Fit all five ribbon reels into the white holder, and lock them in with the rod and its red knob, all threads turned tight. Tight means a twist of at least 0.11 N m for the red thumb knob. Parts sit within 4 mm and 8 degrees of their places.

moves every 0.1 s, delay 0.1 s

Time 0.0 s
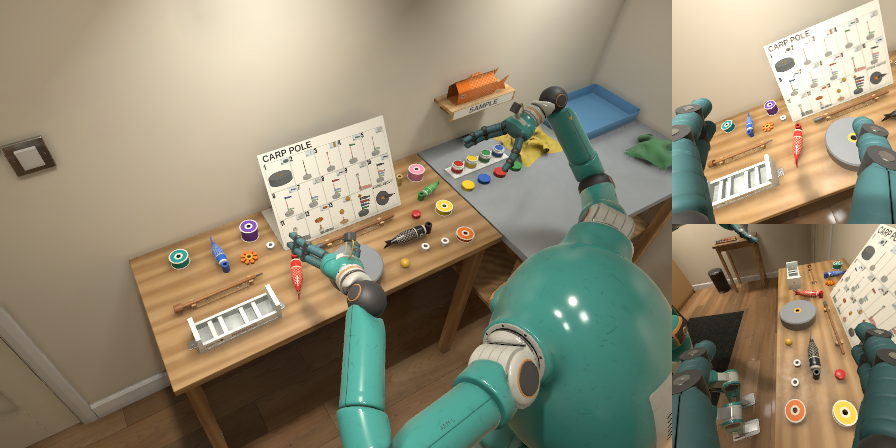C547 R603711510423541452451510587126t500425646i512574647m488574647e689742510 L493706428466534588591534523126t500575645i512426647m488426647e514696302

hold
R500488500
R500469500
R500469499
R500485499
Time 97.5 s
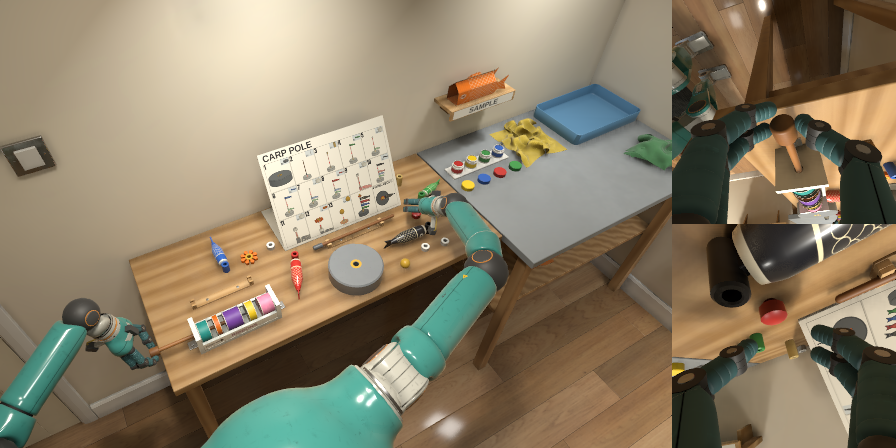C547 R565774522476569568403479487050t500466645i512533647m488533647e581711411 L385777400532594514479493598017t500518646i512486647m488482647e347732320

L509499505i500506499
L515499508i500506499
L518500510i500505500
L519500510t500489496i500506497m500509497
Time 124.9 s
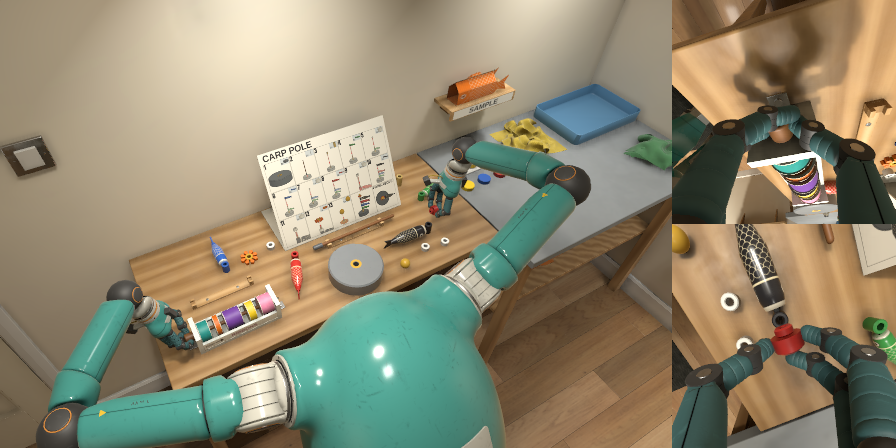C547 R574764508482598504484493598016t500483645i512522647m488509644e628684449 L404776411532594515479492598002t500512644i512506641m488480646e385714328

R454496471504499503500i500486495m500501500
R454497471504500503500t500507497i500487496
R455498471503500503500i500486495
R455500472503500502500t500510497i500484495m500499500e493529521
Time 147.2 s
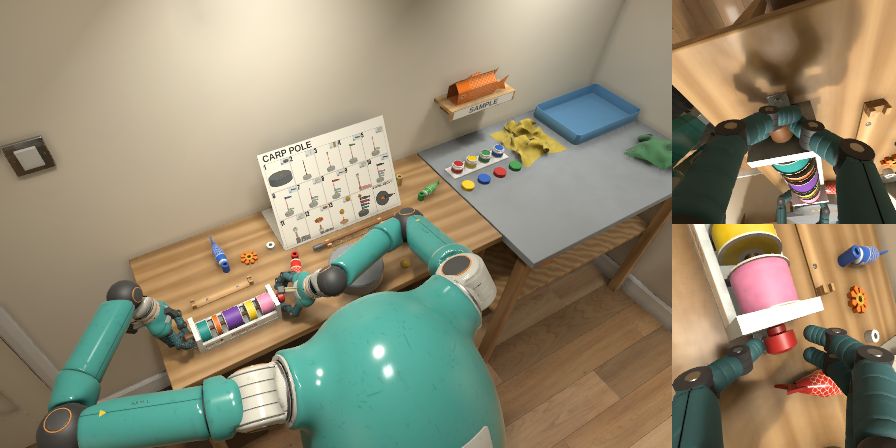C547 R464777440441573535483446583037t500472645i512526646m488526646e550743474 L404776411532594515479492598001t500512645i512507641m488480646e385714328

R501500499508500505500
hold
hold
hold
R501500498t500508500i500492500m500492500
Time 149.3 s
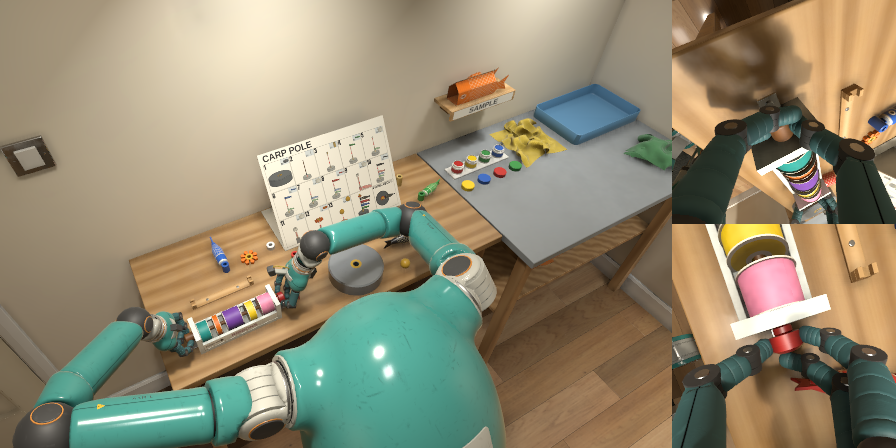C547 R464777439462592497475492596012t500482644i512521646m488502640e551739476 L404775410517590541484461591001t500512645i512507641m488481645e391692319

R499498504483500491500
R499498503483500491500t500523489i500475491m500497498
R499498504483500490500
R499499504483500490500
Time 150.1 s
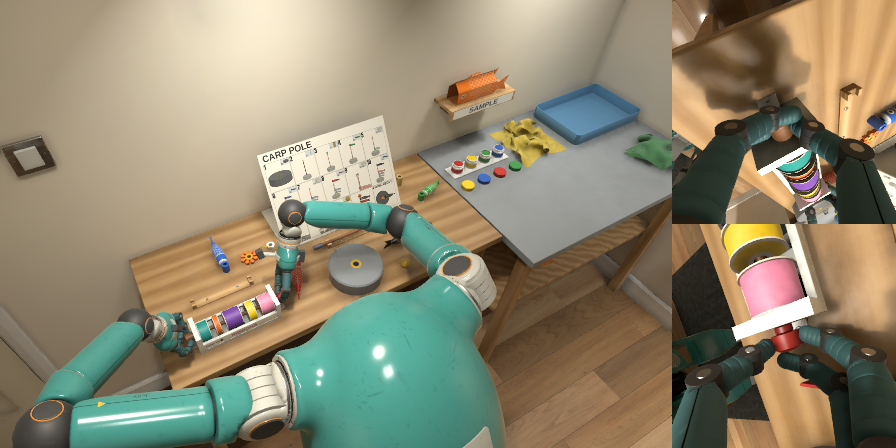C547 R464776440487587453480544588009t500485644i512521646m488501639e545740475 L404775410516589542484460590001t500512645i512507641m488481645e391690319

R500502500
hold
Rt500521490i500472489m500496498
Rt500516493i500478493m500497499
R500501500t500506498i500492498m500499499
Rt500499500i500501500m500501500
R501501500t500498500i500502500m500503500
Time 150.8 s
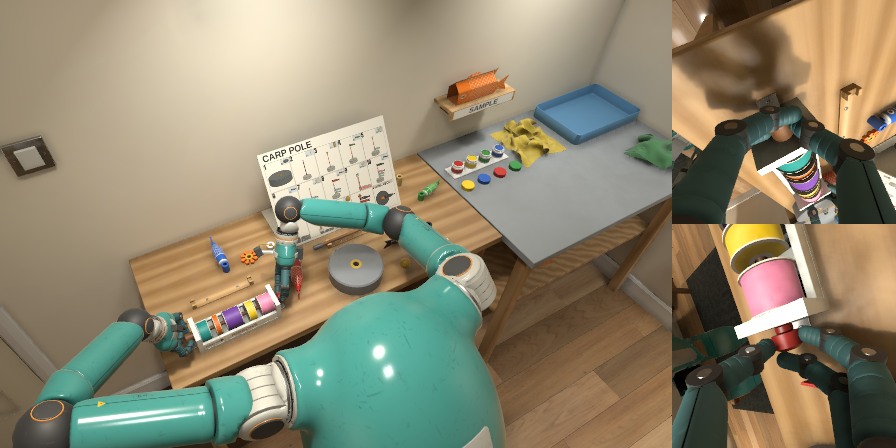C547 R464775441490585448482550585010t500484644i512521646m488500639e543740474 L404775410516589542484460590001t500512645i512507641m488481645e391690319

R501501500501500500500t500497500i500503500m500504501
R501501500506500503500t500497500i500503500m500505501
R500501500511500506500t500492500i500507500m500516504 Lm500523492
R500501499514500508500t500492501i500505500m500519505
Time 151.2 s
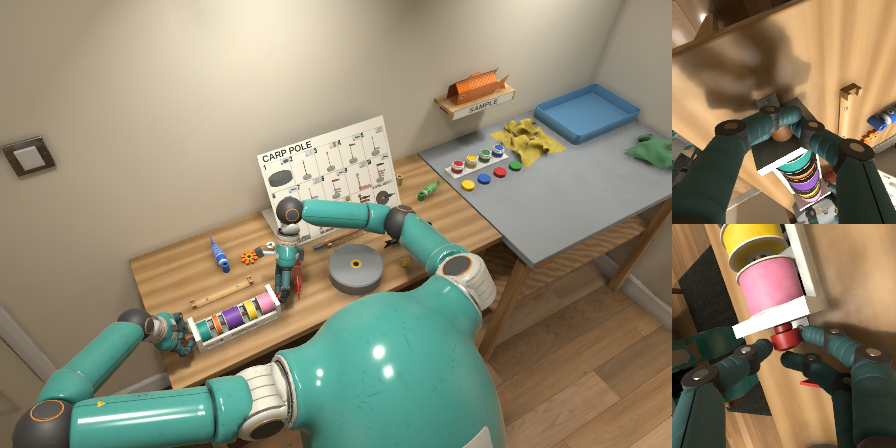C547 R464776441487587453480544588018t500480644i512525646m488505640e544740474 L404775410516589542484460590001t500512645i512507641m488481645e391690319

R501501499514500508500i500501500m500517505e510494505
R501501499514500508500i500498500m500511503
R500501499514500508500
R500501499514500507500m500503501
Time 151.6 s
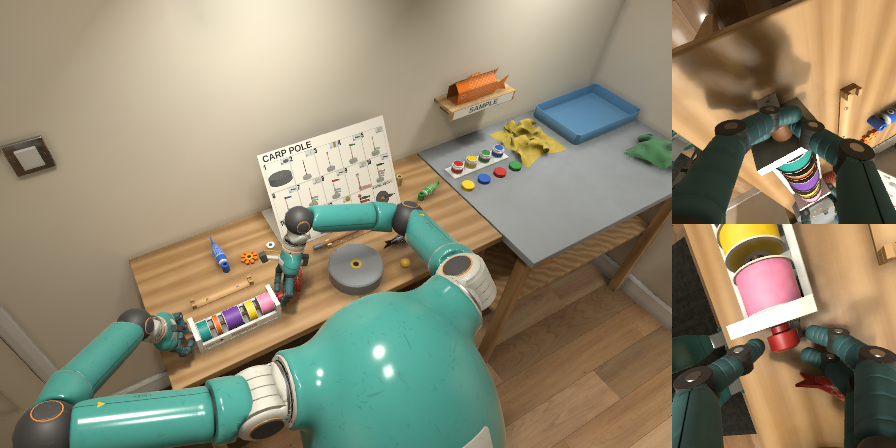C547 R464776440476593472476522595035t500473645i512528646m488524646e548738476 L404775410516589542484460590001t500512645i512507641m488481645e391690319

R501502499514500507500
R500501499514500508500
R500502499514500508500
R500502499515500508500 Lt500474485
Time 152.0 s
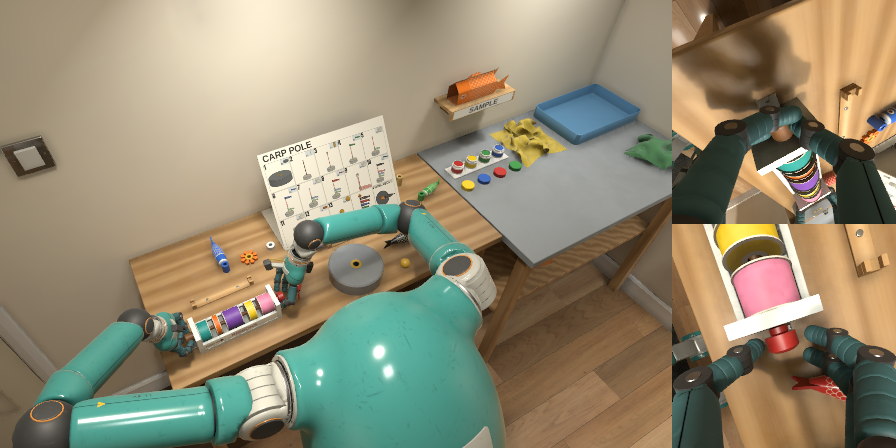C547 R464777440467594490475502597036t500473645i512527646m488526647e550738477 L404775410516589542484460590001t500512645i512507641m488481645e391690319

R501502499515500508500
R501502499514500508500
R500502499513501507500
R500501499508501504500
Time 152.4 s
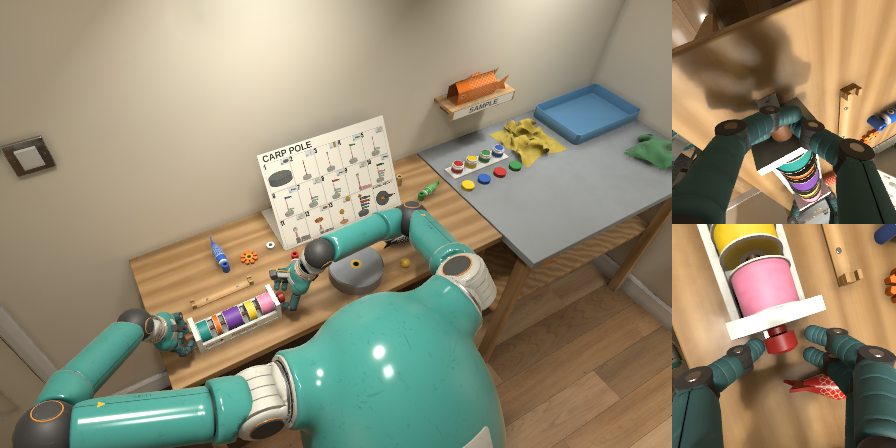C547 R464777440454588512477475594036t500473645i512527646m488526647e551739476 L404775410516589542484460590001t500512645i512507641m488481645e391690319

hold
hold
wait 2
R501499500500499501500t500504500i500496500m500496500
R502498499t500511500i500489500m500488500
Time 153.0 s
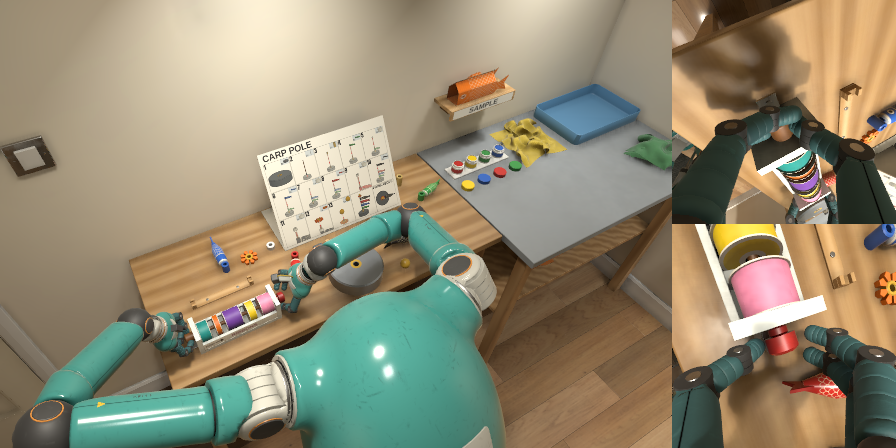C547 R464777440452586516478470593036t500473645i512527646m488526647e550740476 L404775410516589542484460590001t500512645i512507641m488481645e391690319

R501498499500499500500t500511500i500489500
Rt500501499i500500499m500499499
Rt500509495i500495497m500497497
R500500501499500500500t500519490i500487494m500490494
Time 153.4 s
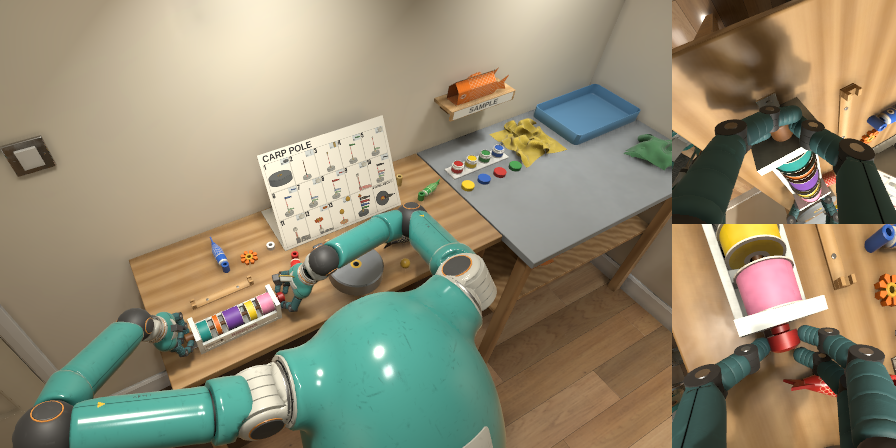C547 R464777439451586516477470593022t500479646i512520647m488516647e551739476 L404775410516589542484460590001t500512645i512507641m488481645e391690319

R500500501494500497500t500525488i500482493m500484493e501495503
R499499503489500494500t500523489m500488495
R499498504486500492500t500524489i500478492m500491497
R499499505485500491500 Lm500522493
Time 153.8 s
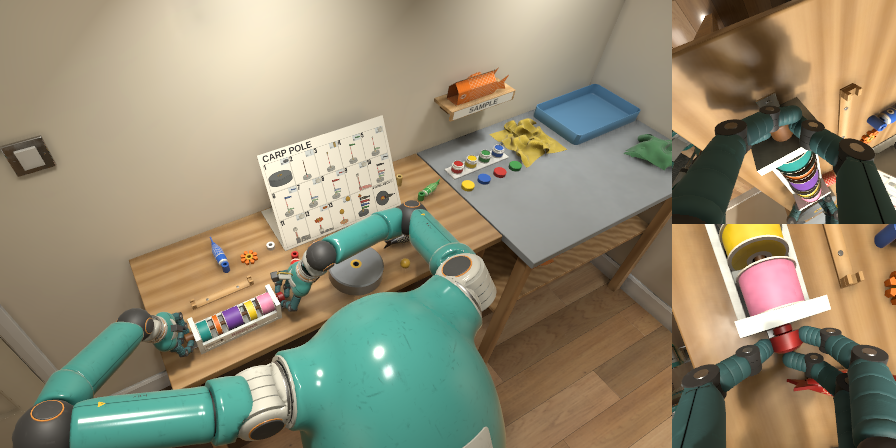C547 R464777439455589508475479595012t500483643i512521645m488504640e551738477 L404775410516589542484460590001t500512645i512507641m488481645e391690319

R498500505485500491500i500477492m500497500
R498501505486500492500i500476491
R498501505485501492500m500498500
R498502504485501491500
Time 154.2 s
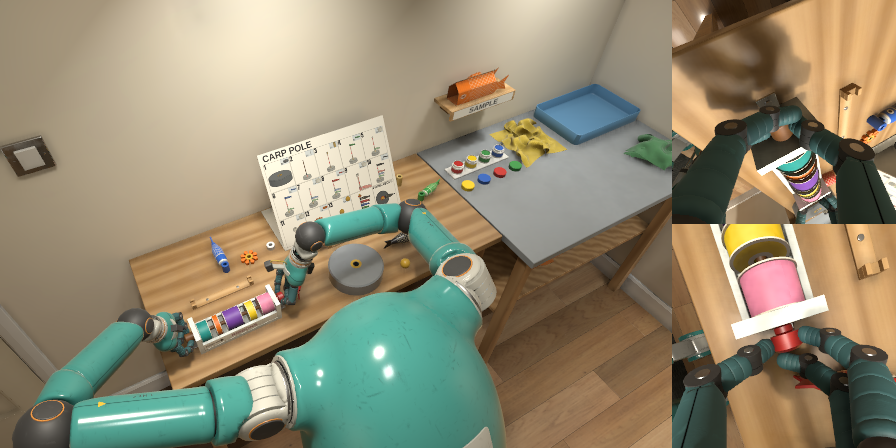C547 R464776439467594489474502596009t500484643i512520645m488500639e550737477 L405775410516589542484460590001t500512645i512507641m488481645e391690319

R499502504485500491500
R499503503485500491500t500522490i500478492m500497498
R499504503485500491500t500522490i500477492m500495497
R499505503485500491500
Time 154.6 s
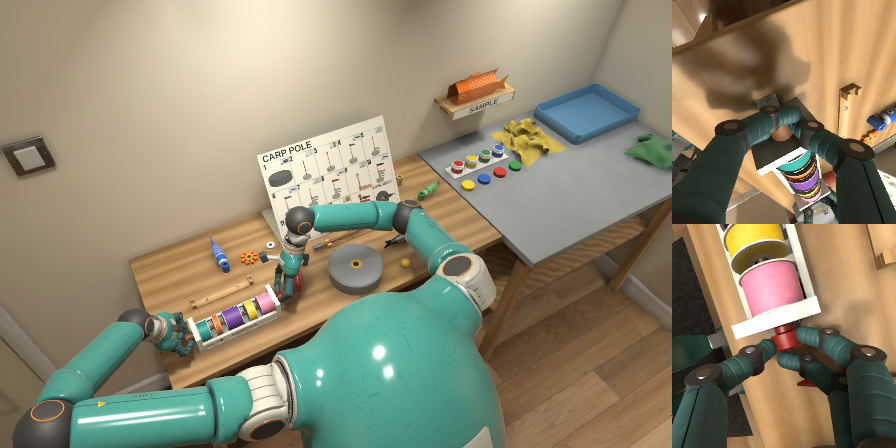C547 R464775440478592469476526594007t500486643i512519645m488501640e548737476 L405775410516589542484460590001t500512645i512507641m488481645e391690319

R499506502485500491500
R500507501485500491500t500519491i500475491m500499500
R500508499490500494500t500514494i500478492m500502502
R501508498
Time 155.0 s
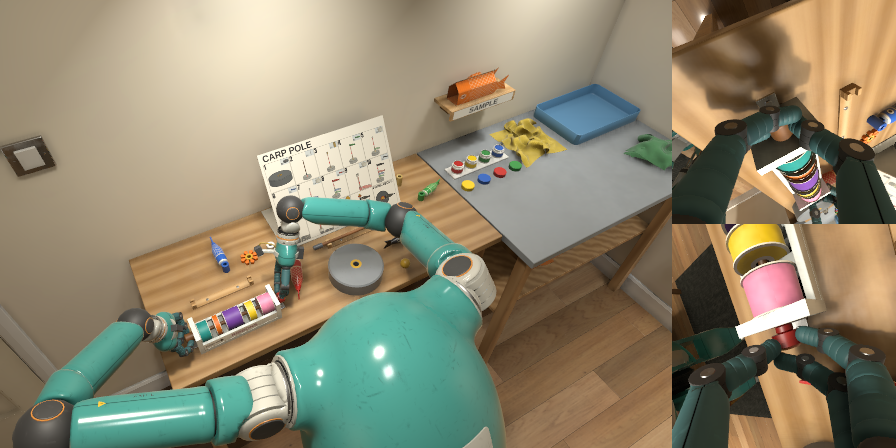C547 R463774441488586450481547586002t500489642i512518645m488498638e544738475 L405775410516589542484460590001t500512645i512507641m488480645e391690319

hold
hold
R501503499t500507497i500489497 L500501500t500486493i500503498m500512497
R500500501t500501500i500500501 L500499500t500500501i500501500m500501500
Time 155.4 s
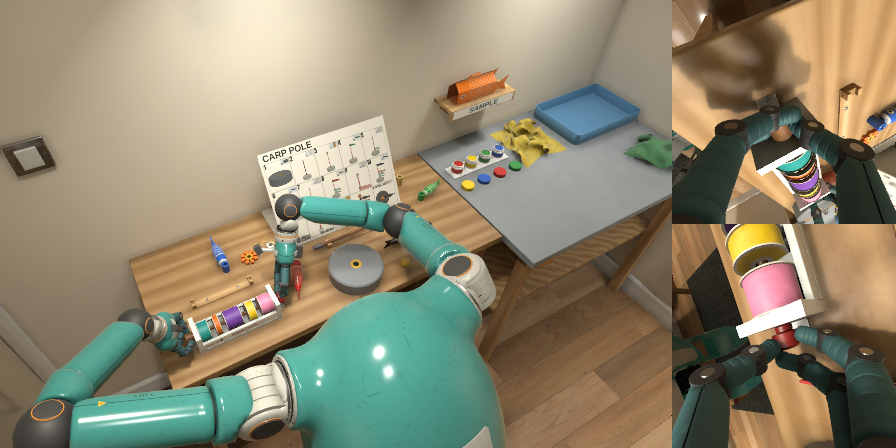C547 R463774441489585448481550585003t500488643i512518645m488499640e543739474 L405775410516589542484460590001t500512645i512507641m488480645e391690319

R500499502t500499500i500502500m500501500 L499499500t500501500i500499500m500499500
R500499502t500497500i500503500m500503500 L499499500t500502500i500497500m500497500
R500499501t500496500i500505500m500504501 L499499500t500503499i500496500m500497500
R500498501t500490501i500509500m500515503 L500498499t500508500i500485503m500492500
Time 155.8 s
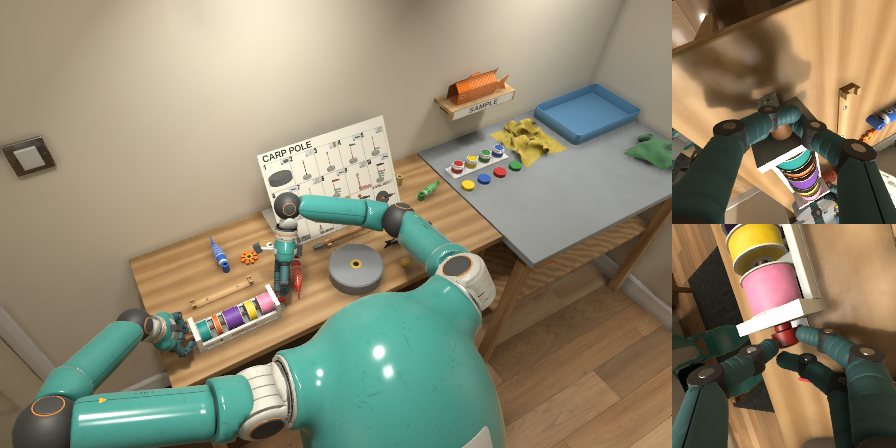C547 R463774442490584447482551584007t500486643i512520646m488501640e543738474 L404774410516589542484460590005t500514645i512506641m488478646e392688319

R501493502t500482501i500517500m500526505 L499497499t500516500i500474504m500484500
R503488503501500500500t500475502i500523501m500532506 L499496500t500523501i500462505m500477501
R505482504504501501500t500480501i500517500m500528503e506486507 L499495500t500522501i500470504m500479501e501497499
R507478504508502502500i500507500m500519501 L499495499t500515500i500476502m500488500e501497497
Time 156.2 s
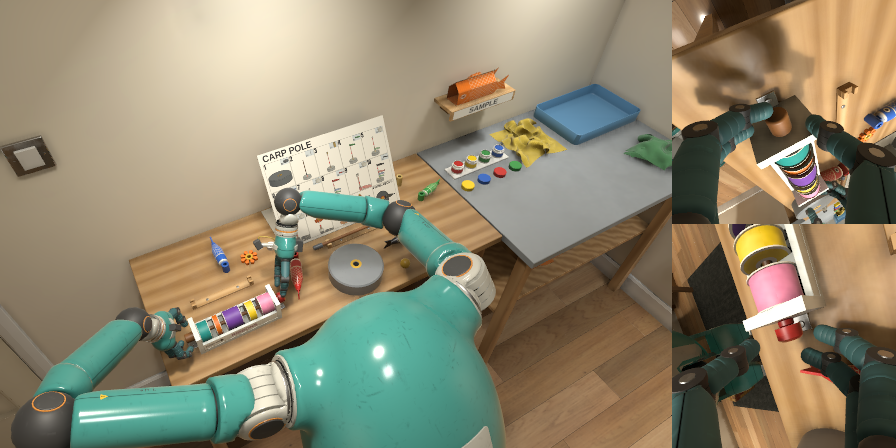C547 R464770443490585448482549585052t500464645i512539647m488528646e543736475 L404773410516589542484460590049t500533646i512475646m488459647e393685320

R508478504513504504500t500495500i500501500m500510500 L499495498t500508499i500487500m500498499e501499496
R508481503515505505500 L499496498m500503499e500502495
R509484501516505505500 L499496499t500501500m500505500e500503496
R509483501516505505500t500499500m500501500 L499496499i500498500m500503500e500503496
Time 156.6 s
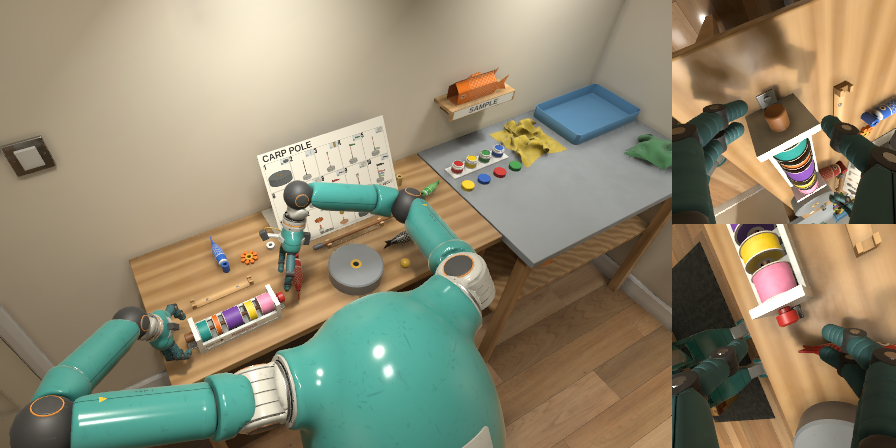C547 R467761445482592466485531594068t500457645i512543647m488542646e548729479 L404771409516589543484460590071t500544645i512458647m488454646e393684318

R510484500516505504500 L499497499i500499500e500503496
R510484500516505504500 L499496499e500503496
R511485500517505505500 L499496499e500503496
R511485500517504505500 L500496499e501503496
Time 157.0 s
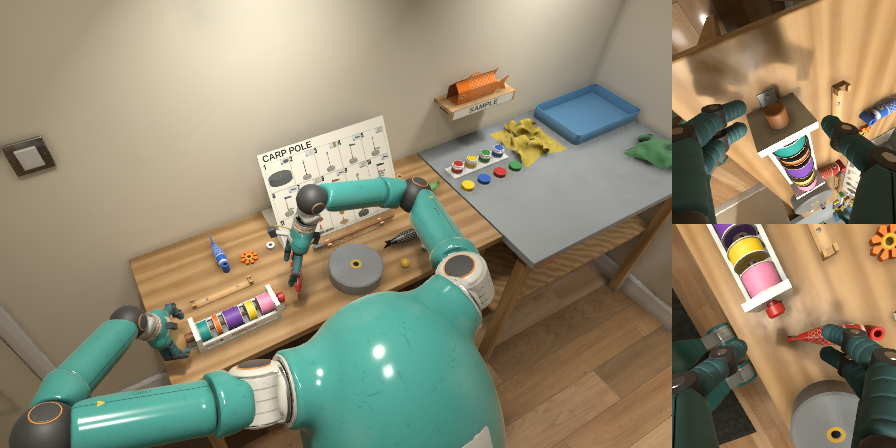C547 R471754446473596492491506599069t500456645i512543647m488542646e551721481 L403769409516589543484460590070t500544646i512457647m488457646e393686316

R511485500516505504500 L499497498e501502496
R511485499515505504500 L498494498500499501500
R510487499513504504500 L496489497500499502500
R508492499510503503500e498484500 L494484495500498504500
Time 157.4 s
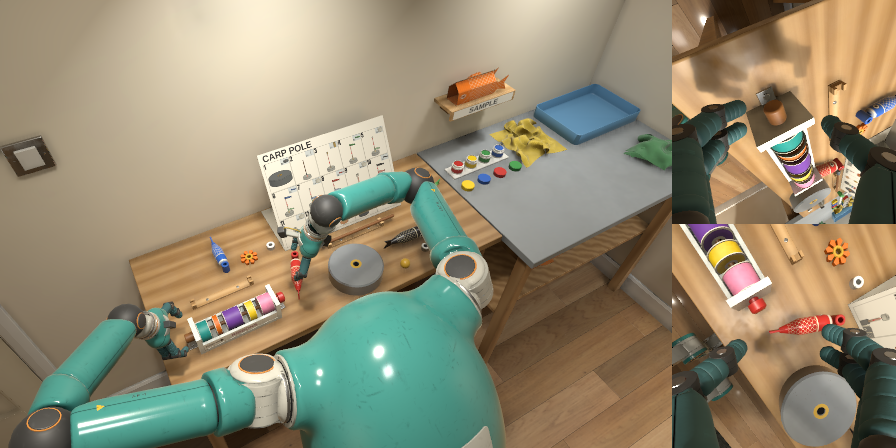C547 R476747446467593516498482598069t500456645i512543647m488542646e552714482 L403767408515589543484460590070t500544646i512457647m488457646e394686314

R504496500506502501500e498488500 L489473491500497506500
R501498500e499494500 L485464488499496508500
L484465488499496508500
L486472490500497507500
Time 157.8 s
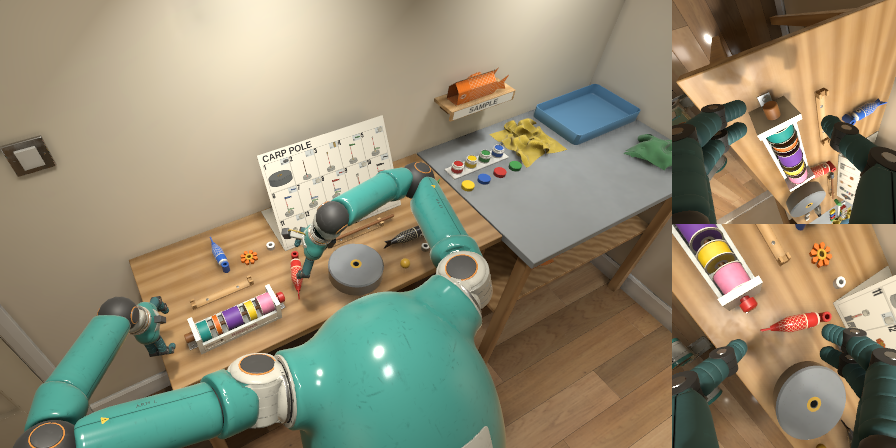C547 R478745446465591524501474597069t500456645i512543647m488542646e551709482 L397754404504590542484459590070t500544646i512457647m488457646e398682308

L489481493500498505500
L493488496500499503500
L496494498
hold
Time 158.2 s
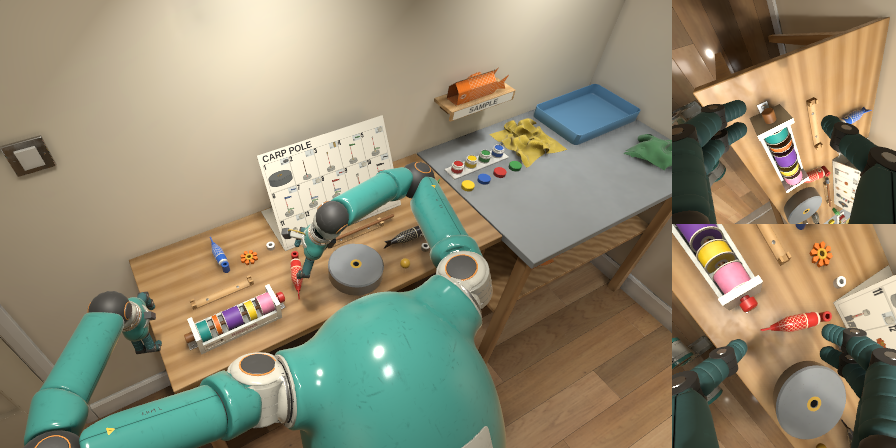C547 R478745446466591524501475597069t500456645i512543647m488542646e551709482 L393747401497590543484457589070t500544646i512457647m488457646e403679303

hold
hold
hold
hold
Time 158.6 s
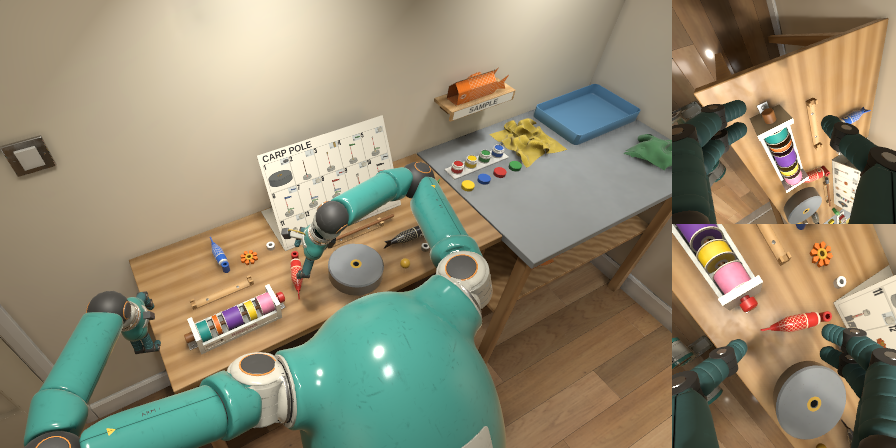C547 R478745446466591524501475597069t500456645i512543647m488542646e551709482 L393746401497590543484457589070t500544646i512457647m488457646e403679303

hold
hold
hold
hold
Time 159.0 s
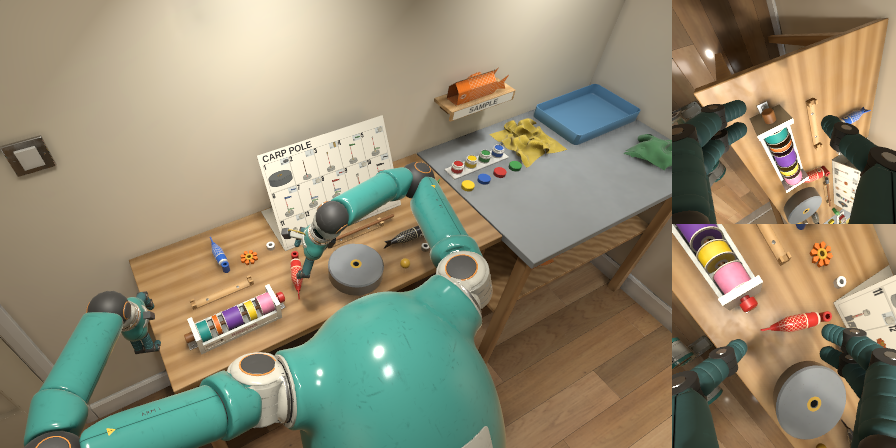C547 R478745446466591524501475597069t500456645i512543647m488542646e551709482 L393747401497590543484457589070t500544646i512457647m488457646e403679303

done
